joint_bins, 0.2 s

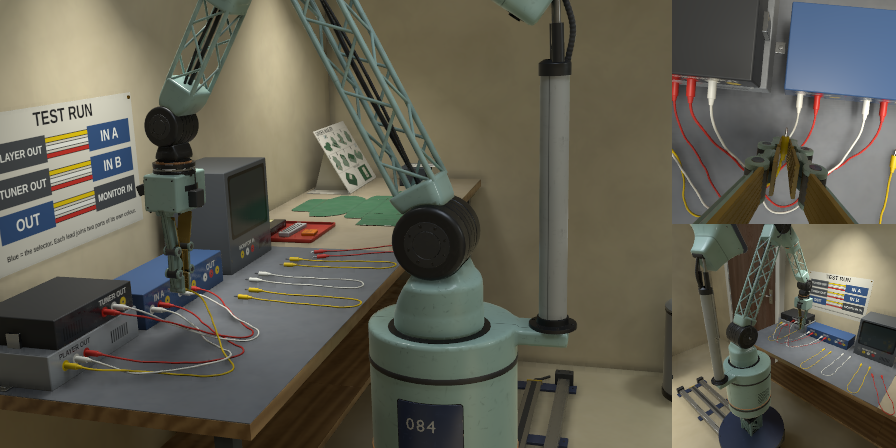R joints 94 21 127 3 30 -3, -6 -574 918, 2 -3 -100, -100 6 -2, 10. Torso joints 16. Base. Camera 1545 311 1434, -92 -31 -23, -31 95 -5

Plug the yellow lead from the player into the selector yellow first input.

141 135 121 130 130 109 0 128 128 128 128
